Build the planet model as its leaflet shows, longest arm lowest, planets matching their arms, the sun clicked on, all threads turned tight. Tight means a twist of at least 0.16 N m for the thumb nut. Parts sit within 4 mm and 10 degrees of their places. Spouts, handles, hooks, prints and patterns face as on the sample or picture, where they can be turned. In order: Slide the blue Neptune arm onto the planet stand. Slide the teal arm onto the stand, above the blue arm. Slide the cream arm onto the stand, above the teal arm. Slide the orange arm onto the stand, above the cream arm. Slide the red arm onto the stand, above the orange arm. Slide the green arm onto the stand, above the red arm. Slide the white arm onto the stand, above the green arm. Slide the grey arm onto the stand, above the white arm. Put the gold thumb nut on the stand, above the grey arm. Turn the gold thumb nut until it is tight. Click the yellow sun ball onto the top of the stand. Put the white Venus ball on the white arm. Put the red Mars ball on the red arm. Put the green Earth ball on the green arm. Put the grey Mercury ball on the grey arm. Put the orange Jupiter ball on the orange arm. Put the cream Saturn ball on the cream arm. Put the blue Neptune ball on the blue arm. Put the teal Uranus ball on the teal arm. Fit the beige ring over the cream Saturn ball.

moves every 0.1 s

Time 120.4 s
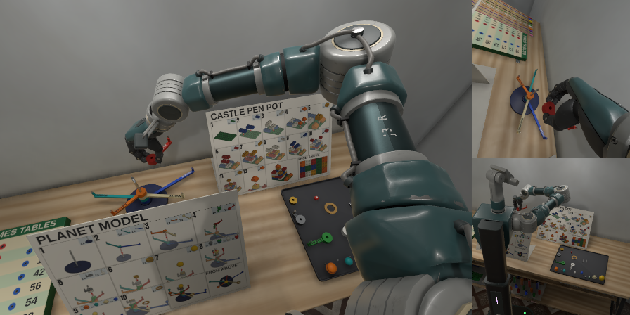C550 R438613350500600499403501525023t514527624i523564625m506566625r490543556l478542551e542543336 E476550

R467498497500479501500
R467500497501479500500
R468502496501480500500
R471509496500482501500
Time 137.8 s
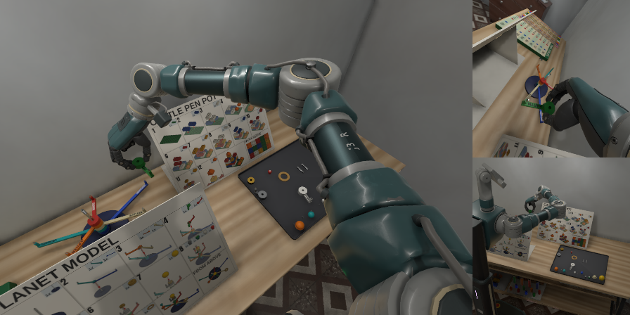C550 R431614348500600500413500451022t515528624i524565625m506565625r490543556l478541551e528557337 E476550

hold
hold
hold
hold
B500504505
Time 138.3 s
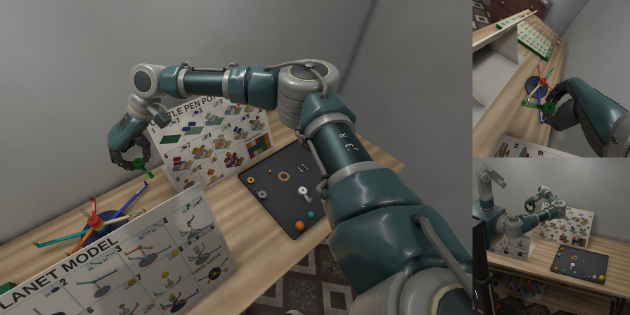C550 R431614348500600500413500450022t515528624i524565625m506565625r490543556l478541551e528557337 E476550

B499516519
B497532537
R495499496 B495545551
B495548554
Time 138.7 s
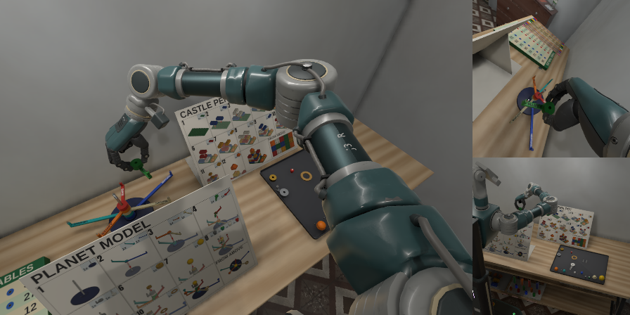C550 R430614347500600500413500450022t515528624i524565625m506565625r490543556l478541551e531557336 E476550

B496540545
B498523525
hold
R508499502500500501500
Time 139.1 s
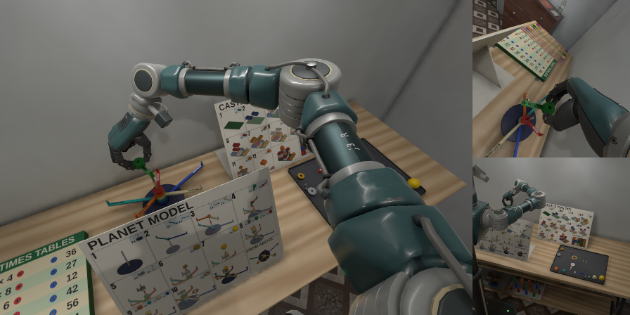C550 R432614348500600500413500451022t515528624i524565625m506565625r490543556l478541551e529557337 E476550

hold
hold
hold
hold
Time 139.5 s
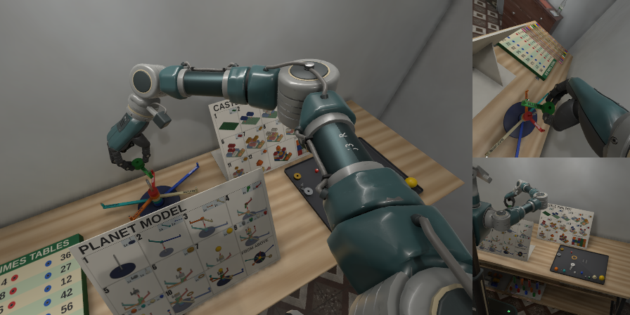C550 R431614347500600500413500450022t515528624i524565625m506565625r490543556l478541551e528557337 E476550

hold
hold
hold
hold
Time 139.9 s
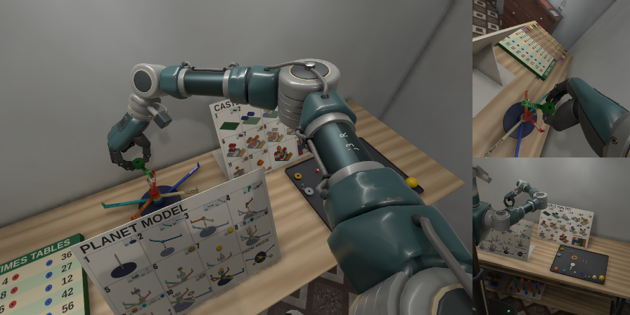C550 R431614348500600500413500450022t515528624i524565625m506565625r490543556l478541551e528557337 E476550

R500507498
R500514499
R500519499
R500517499
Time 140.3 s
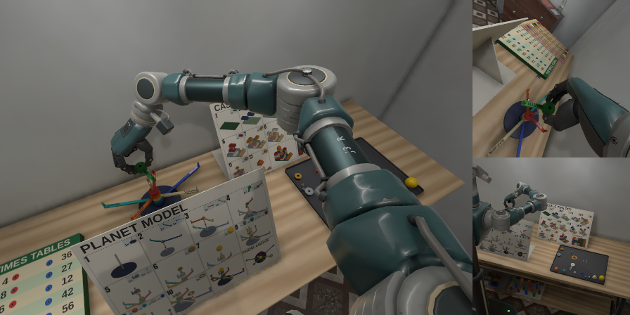C550 R431620348500600500413500450022t515528624i524565625m506565625r490543556l478541551e527560336 E476550

R500510498
hold
R500499499
hold
hold
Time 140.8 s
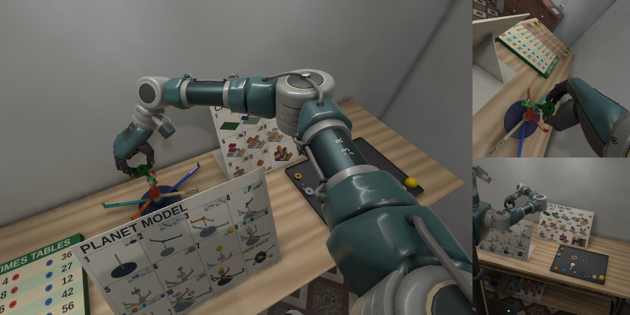C550 R431621348500600500413500450022t515528624i524565625m506565625r490543556l478541551e527561336 E476550

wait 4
R500500497
hold
hold
hold
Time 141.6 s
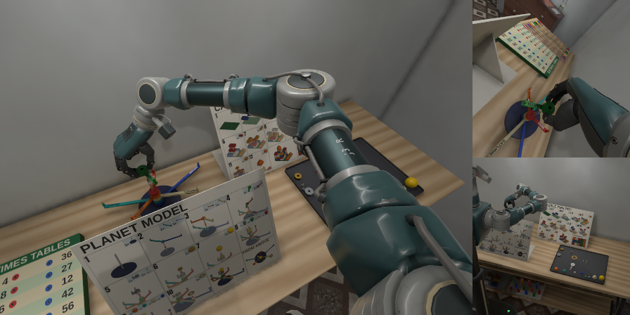C550 R432622348500600500413500450022t515528624i524565625m506565625r490543556l478541551e528561336 E476550

R500505499501497500500
R500512499501495501500
R500517498501495501500t499513497i499495499m500492497
R500517498501496501500
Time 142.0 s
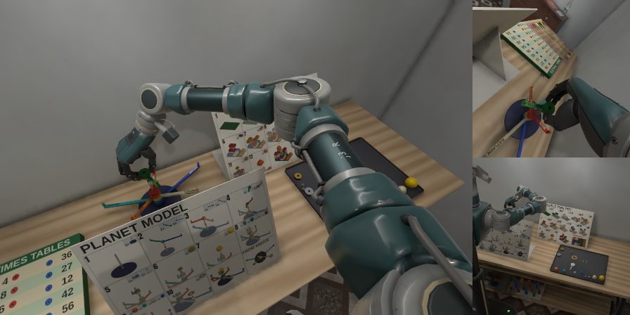C550 R432627348499600501416500446023t514527624i524565625m506565625r490543556l478541551e527564336 E476550

R500515499e495506499
R500512499
R500510499
R500512498
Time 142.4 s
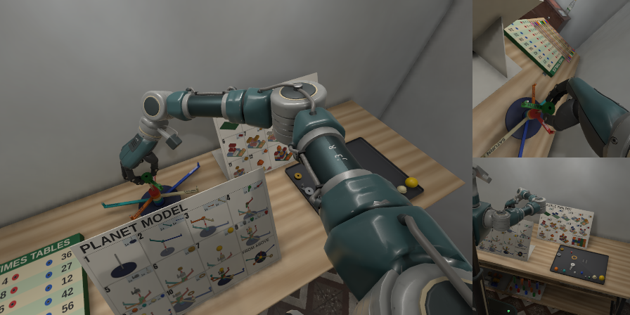C550 R432632348499600501417500445023t514527624i523564625m506565625r490543556l478541551e526566336 E476550

R500517498
R500524498
R501528498t502513497
R501528498
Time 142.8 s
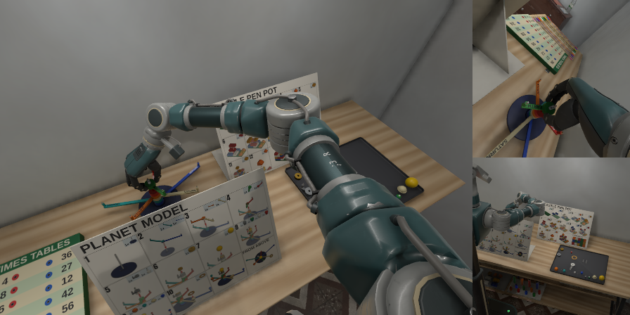C550 R432641348499600502417500445023t513528624i523564625m506566625r490543556l478541551e525572334 E476550

R501522498
R500515498
R500508498
Rt503513497
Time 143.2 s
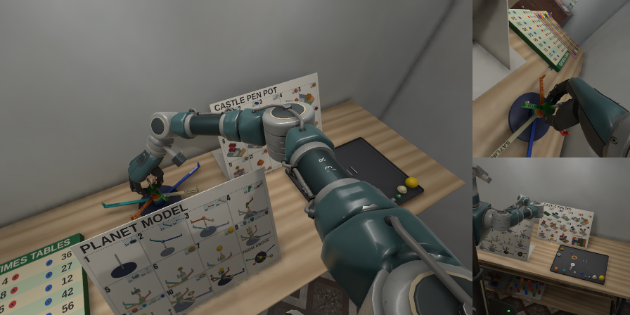C550 R432647348498600502417500445023t513527624i523564625m506566625r490543556l478541551e523576333 E476550

hold
hold
R500499499t501507498i500498499m500495498
R500498499t499500500i500499500m500499500
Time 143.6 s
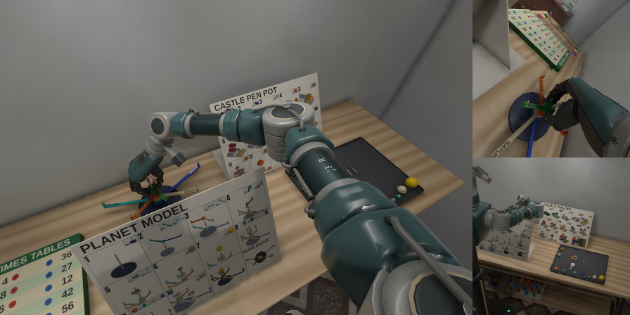C550 R432647348499600502417500445023t514527624i524565625m506566625r490543556l478541551e523576333 E476550

Rt500499500i500501500m500501500
R500498499t500498500i500502500m500502500
Rt500498500i500502500m500502500
Rt500497500i500503500m500502500
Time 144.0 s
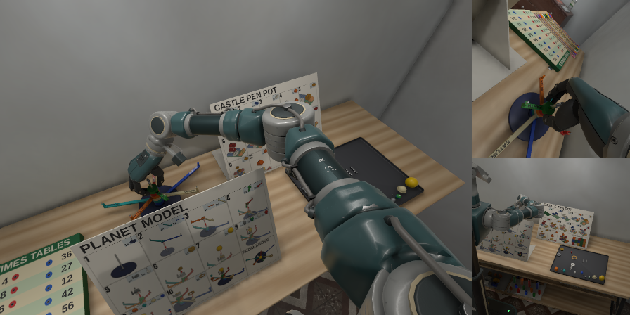C550 R432646348499600502417500445028t513525624i524567625m506569626r490543556l478541551e523576333 E476550

Rm500502500
R500498499t500497500i500503500m500503500r500499502l500499501
R500496498t501498500i500503500r500498504l500499503
R500489498r500499503l500499503e500492502
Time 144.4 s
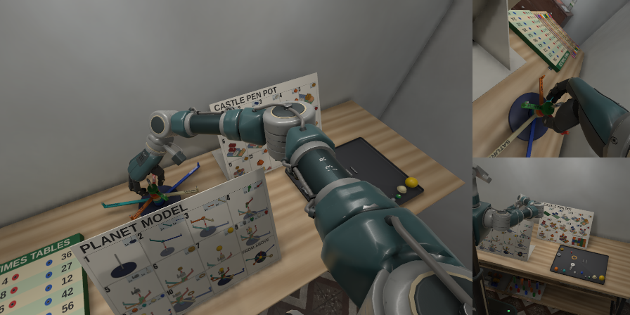C550 R432645348499600502417500445034t514522624i524571625m506572626r490541559l478540553e523575333 E476550

R500479498t501500500r500499506l501499506e502486504
R499466499t501500500r500499505l501499504e504480505
R500456498r500499505l500500503e507478505
R504452501500501500500r500500502l500500502e511474505
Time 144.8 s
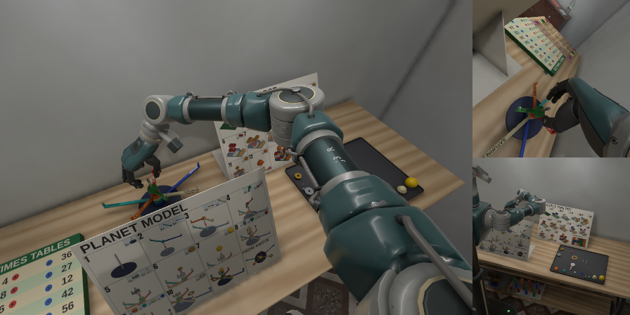C550 R432631348498600502417500445035t515522624i524571625m506572626r490540565l478539558e526568335 E476550

R510457504500504500500r500500502
R521466510500508500500
R533473517500513500500l500500501
R542481522500517500500
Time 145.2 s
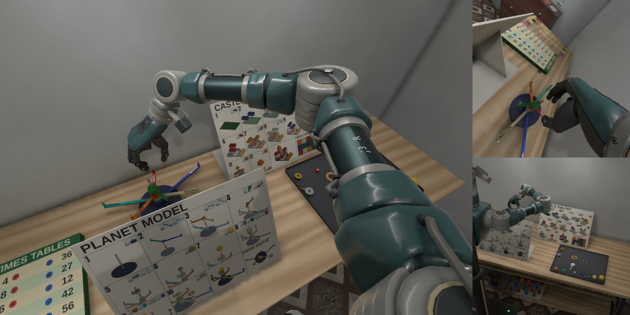C550 R442618353498600502410500456035t515522624i524571625m506572626r490540566l478539559e536560337 E476550

R546487521500520500500e546487497
R545492518500521499500e547488493
R543496515500521499500e544490491
R540499513499521500500e539494490
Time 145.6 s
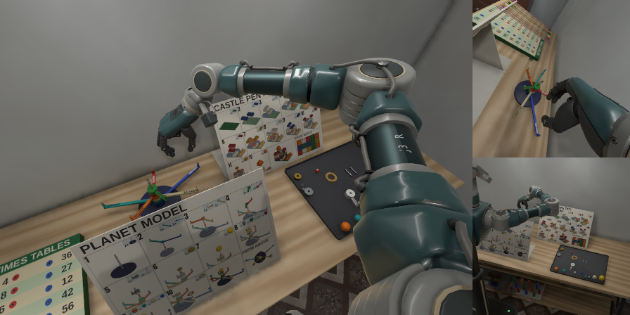C550 R459616361499600502401500483035t515522624i524571625m506572626r490540566l478539560e555555334 E476550

R539500512500521500500e538492489
R538499510500521500500
R537500508500521499500
R535500507500521499500
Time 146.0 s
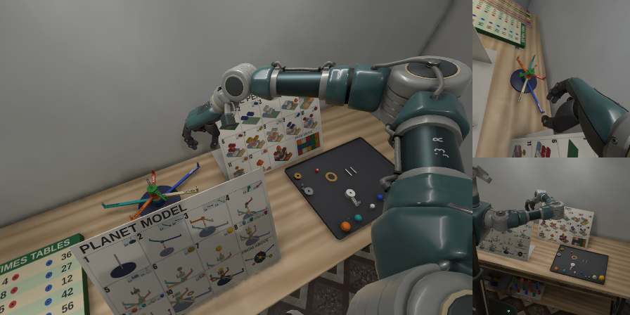C550 R475616366500600502401500513035t515522624i524571625m506572626r490540566l478539560e569552329 E476550

R534502507500521499500
R533502506500521500500
R534503504500521500500
R533502503500520500500
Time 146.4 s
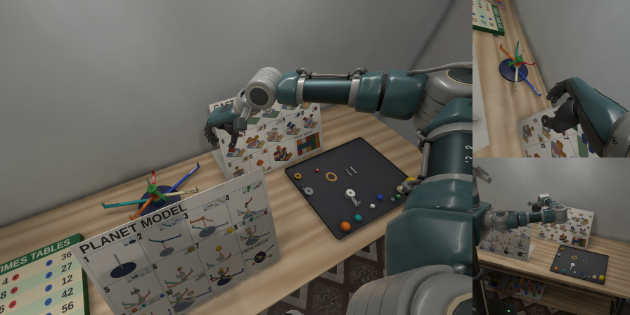C550 R488617369500600502409499540035t515522624i524571625m506572626r490540566l478539560e581551322 E476550

R532503503500521499500e522498484
R531503503500521499500e520497484
R530503501500521500500
R530503500500521500500
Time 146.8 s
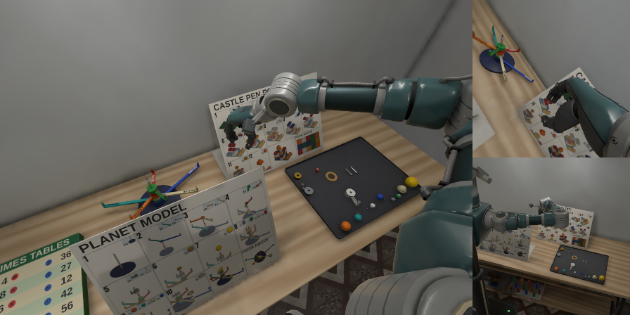C550 R501618370500600501424499565035t515522624i524571625m506572626r490540566l478539560e589550316 E476550

R530503500500521500500
R529504500500521499500
R529504500500521499500
R528504499500521499500
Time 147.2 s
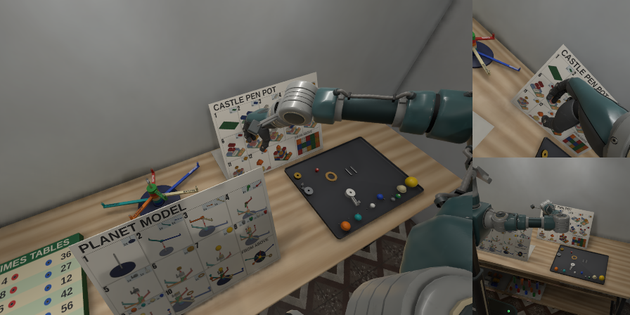C550 R513619371501600501445500584035t515522624i524571625m506572626r490540566l478539560e596552310 E476550

R528504498500521500500
R528504498500521500500
R528504498500521500500
R527504497500521499500
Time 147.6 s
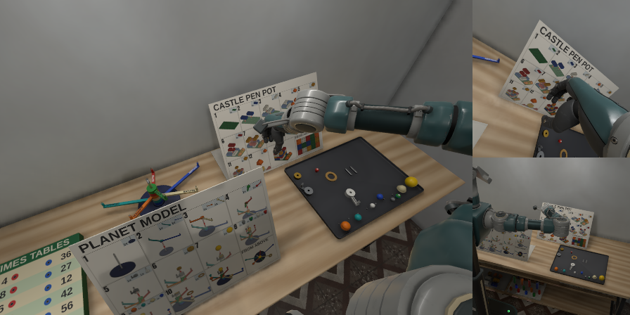C550 R525621370500600500472500596035t515522624i524571625m506572626r490540566l478539560e600553304 E476550

R527504497500521499500
R527505497500521499500
R527505497501521500500
R526505496501521500500
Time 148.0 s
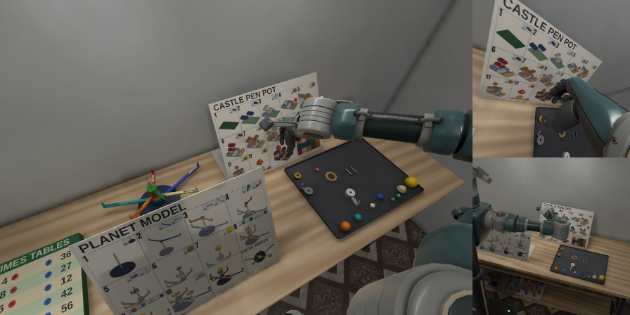C550 R536624370500600501501499600035t515522624i524571625m506572626r490540566l478539560e603554300 E476550

R526504496500521500500
R525505495500520499500
R526505495500521499500
R525506495500521499500
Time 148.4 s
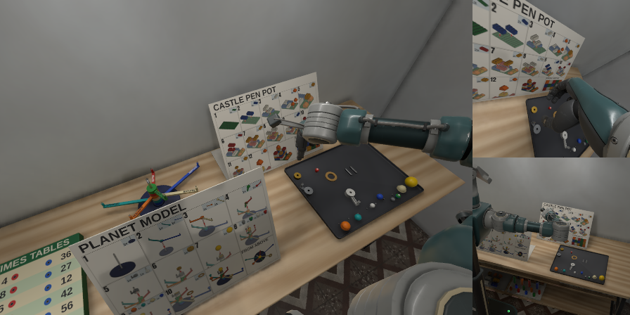C550 R546626368500600500530500596035t515522624i524571625m506572626r490540566l478539560e605555298 E476550

R525505495500521500500
R525506495500521500500
R526506494500521500500
R525506494500521499500
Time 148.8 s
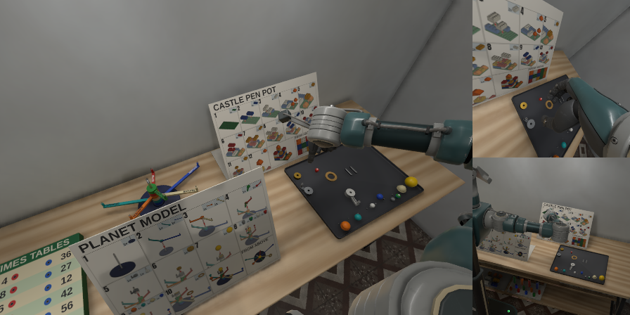C550 R556629367500600500556500583035t515522624i524571625m506572626r490540566l478539560e605555296 E476550

R525506494500521499500
R524507494500521499500
R524507494500521500500e501498500
R524508493500520500500e501498500
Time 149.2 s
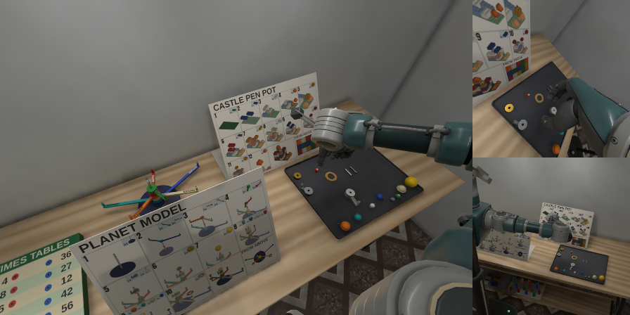C550 R566632365500600500577500563035t515522624i524571625m506572626r490540566l478539560e606556296 E476550

R524507493500520499500e500498500
R524508493500521499500
R524508493500521499500
R523509493500521500500
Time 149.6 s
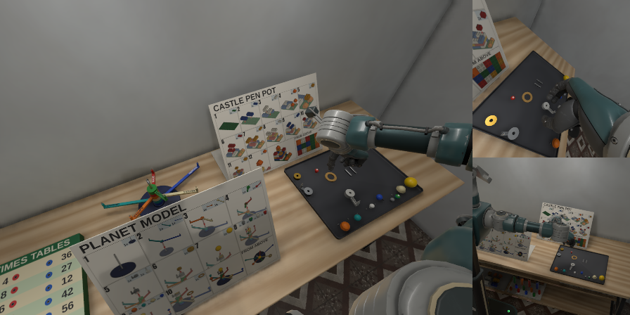C550 R576636362500600500592500539035t515522624i524571625m506572626r490540566l478539560e606556296 E476550

R523510492500521500500
R523511492501521500500
R524512492500521499500
R524514492500521499500
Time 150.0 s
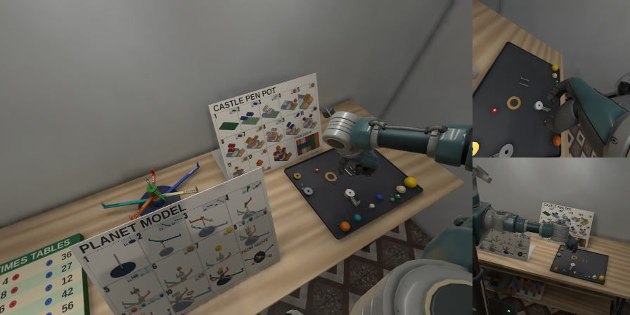C550 R586641360500600500599500511035t515522624i524571625m506572626r490540566l478539560e605556297 E476550

R523517492500521499500
R521523492500519500500
R519529493501517500500
R514530494501513500500
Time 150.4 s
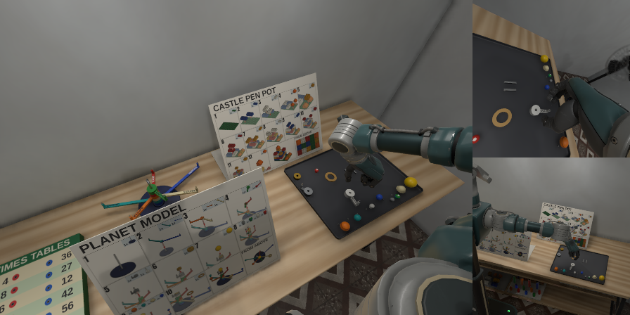C550 R594651357500600500599500485035t515522624i524571625m506572626r490540566l478539560e603558299 E476550

R508527496500507499500e491505513
R502518498e492502511
hold
R499501498
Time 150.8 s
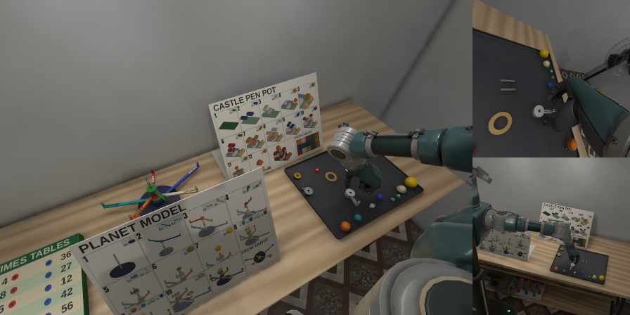C550 R595657357500600500598500481035t515522624i524571625m506572626r490540566l478539560e601559303 E476550

hold
hold
hold
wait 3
R499506501
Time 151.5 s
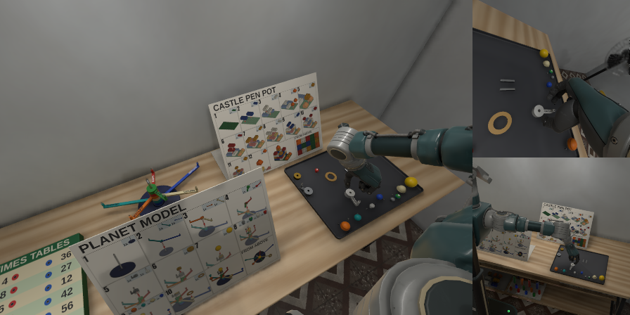C550 R595658357500600500598500481035t515522624i524571625m506572626r490540566l478539560e601559303 E476550

R498513502
R498519502
R499520501
R500517500
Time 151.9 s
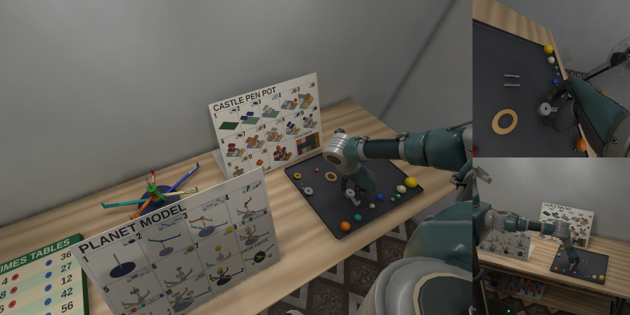C550 R595665358500600500598500481035t515522624i524571625m506572626r490540566l478539560e597561307 E476550

R500512499
hold
R499501498
hold
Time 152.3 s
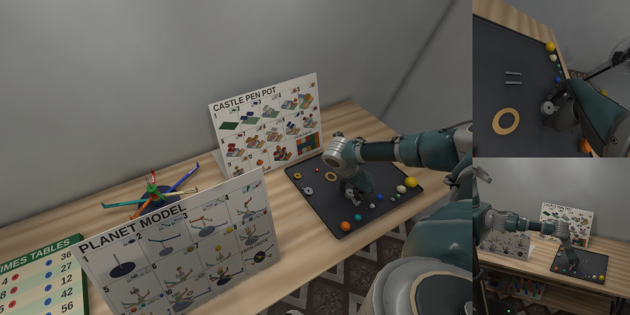C550 R595668358500600500598500481035t515522624i524571625m506572626r490540566l478539560e596563308 E476550

hold
R500499499
hold
hold
R500499500
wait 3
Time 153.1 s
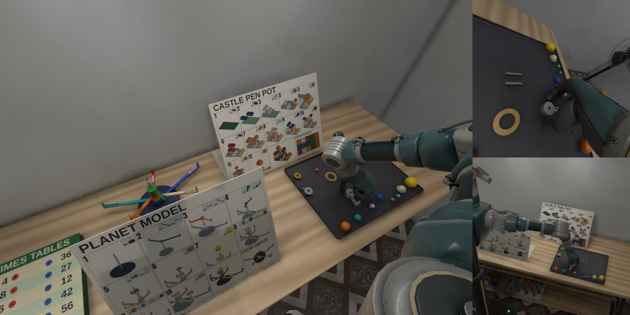C550 R595668358500600500598500481035t515522624i524571625m506572626r490540566l478539560e596563308 E476550

Rt500503500i500498500m500496499
Rt500505500i500496500m500494499
hold
Rt500504500i500496500m500495500
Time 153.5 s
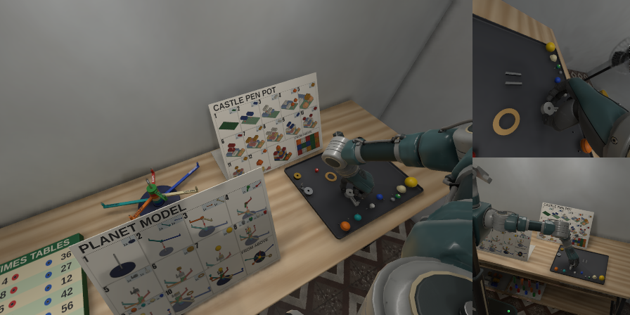C550 R595668358500600500598500481027t515526624i524568625m506567625r490540566l478539560e596563308 E476550

Rt500499500i500496500m500501500
Ri500496500m500501500
Ri500496500
Rt500504500i499500500m500498500
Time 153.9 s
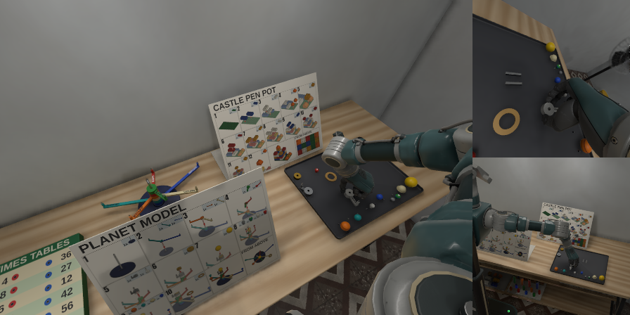C550 R595668358500600500598500481027t515524624i524564625m506568625r490540566l478539560e596563308 E476550

Rt501508498i499499499m500496499r500500498l501500498
Rr500500497
Ri500497499l501500497
Rt500507499i500496499m500496498r500500497
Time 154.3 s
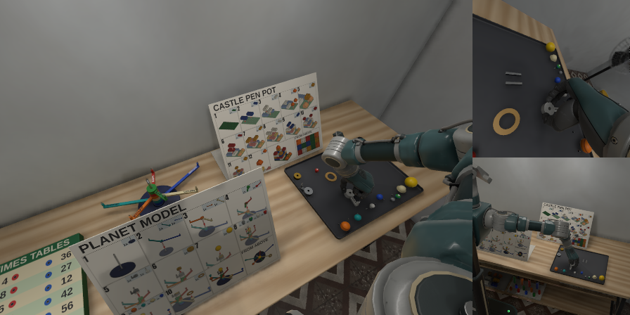C550 R595668358500600500598500481024t515527624i523564625m506567625r490540563l479539557e596563308 E476550

Rt500508499m500495498r500500497l500500498
Rr500500497l500500498
Rt500509498i499496499m499494498r500500497l500501498
Rr500500497l501501498
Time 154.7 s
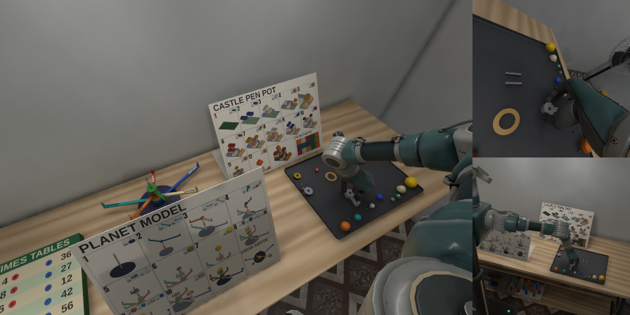C550 R595668358500600500598500481023t515528624i523564625m506567625r490540560l479540554e596563308 E476550

R499494499t500510498i499495499m500493498l500501498
R498485499r500501498l500501498
R493474501500497500500
R485466503500491500500t501506499l500501498
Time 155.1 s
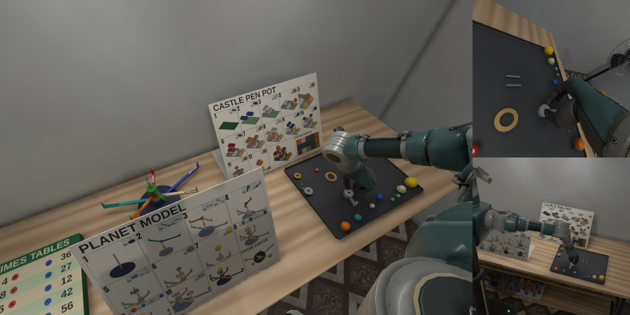C550 R593661359500600500599500484008t515537622i523559624m506560623r491541557l479541552e598561306 E476550

R475464506500486500500t501505499i500498500m500498500r499501499
R469467507500482500500t500495502i501503502m500502502r499499509l500498508
R472476506500483500500t499498502i501500501m500499502r500499509
R484487503i501498501m500498502
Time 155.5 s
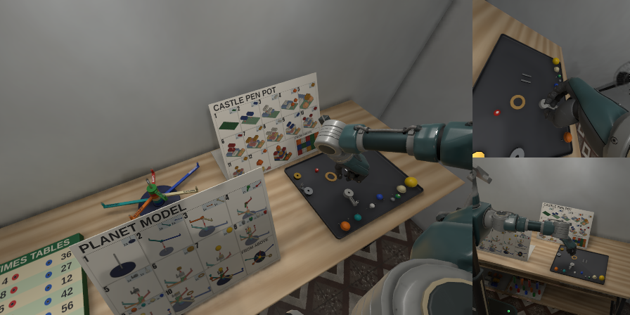C550 R583649362500600500600500506009t515535624i524560625m506560625r490540565l478539559e601558303 E476550

Rt500503500i500496500m500496500
R500500499t500504500i500496500m500495500
R500499499t500504500i500495500m500495500
Rm500495500
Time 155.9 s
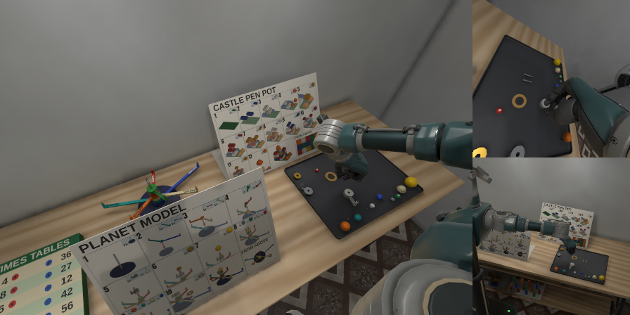C550 R583649362500600500600500507000t515540624i524554625m506554625r490540566l478539560e600558303 E476550

Rt500500501i500499500m500501500
R503502497500502500500t500491500i500509500m500509500
R509507495500504500500t500486500i500515500m500515500
R517514492500508500500t500484500i500517500m500516500
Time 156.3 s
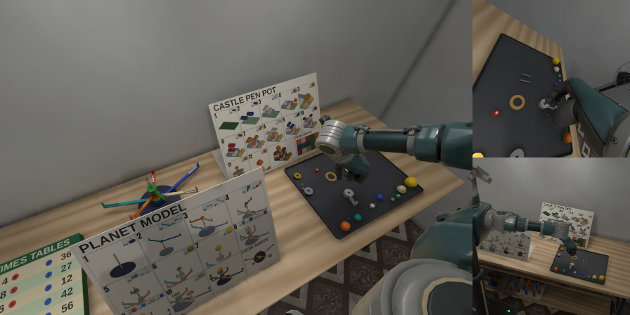C550 R585651361500600500600500503019t515530624i524564625m506564625r490540566l478539560e601558303 E476550

R523519490500510500500i500511500
R523519491500510500500i500505500
R517515493500508500500
R509509496
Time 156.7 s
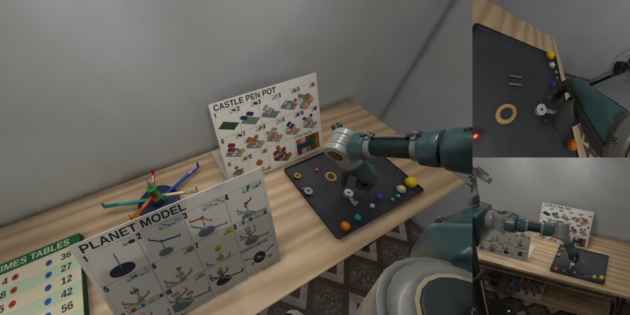C550 R593658358500600500600500490035t515522625i524572625m506572625r490540566l478539560e600559303 E476550

R502503497501502500500
R500500498
hold
hold
hold
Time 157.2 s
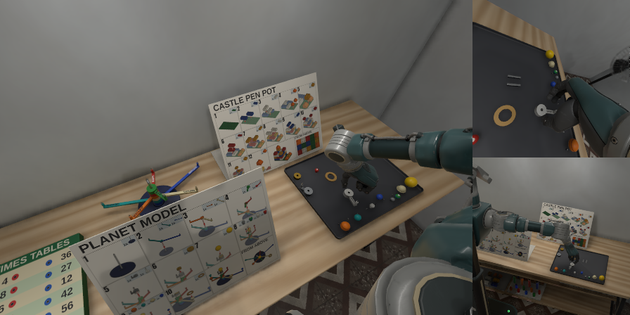C550 R593659358500600500599500490035t515522625i524572625m506572625r490540566l478539560e601560303 E476550

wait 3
R499499499
hold
hold
R499506499
R499513499
R499519498
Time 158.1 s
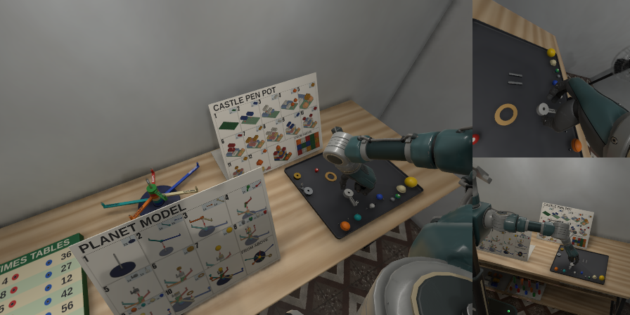C550 R593662358500600500599500490035t515522625i524572625m506572625r490540566l478539560e600561304 E476550

R500519498
R500517499
R500512499
R499506499
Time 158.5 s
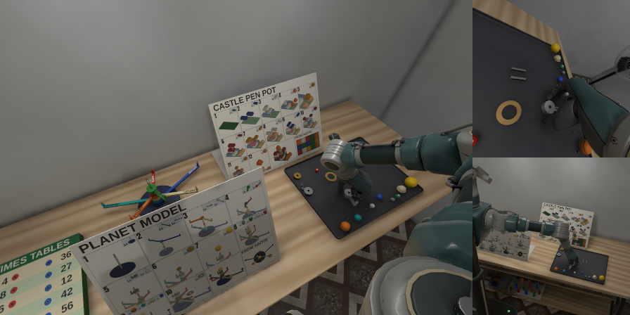C550 R593669358500600500599500490035t515522625i524572625m506572625r490540566l478539560e597563307 E476550

hold
hold
hold
Rt500507500i500495500m500495500
hold
